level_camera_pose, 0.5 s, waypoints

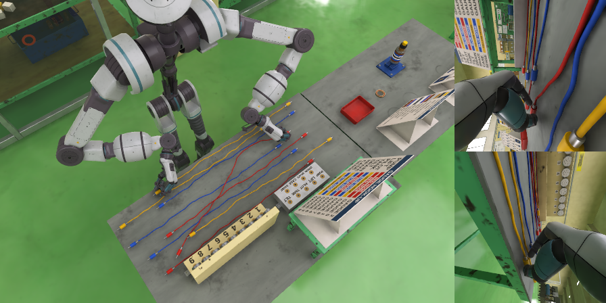R -347 1558 634, -60 60 -53, 62 -7 -78, 9, tips 22 38 153, 23 79 154, 8 54 92. L 315 1559 973, 70 60 39, -53 7 84, 11, tips 22 -36 153, 23 -81 155, 9 -54 93. Base. Camera 1580, 0 88 48, 100 0 0
R413890408440560447562493422009t500500500i500500500m500500500 L579890493570560539447507584011t500500500i500500500m500500500 B500500500

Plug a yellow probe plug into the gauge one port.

R413892409440561448562493422009t500501501i500499500m500500501 L579892493569560539446507584006t500494499i501508498m500500498 B499500500
